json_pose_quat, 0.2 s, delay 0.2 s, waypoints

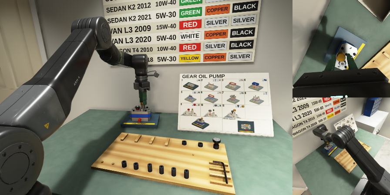R 783 -56 120, 0 0 -100, -79 -61 0, 35. Base. Camera -94 -308 410, 93 25 -28, 24 -97 -5
{"arm": {"position": [0.783, -0.056, 0.120], "rotation": [0.003, -0.898, 0.439, 0.000], "gripper": 0.035}, "base": [0.000, 0.000, 0.000]}

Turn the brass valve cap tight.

{"arm": {"position": [0.784, -0.056, 0.120], "rotation": [-0.001, -1.000, 0.004, -0.001]}}
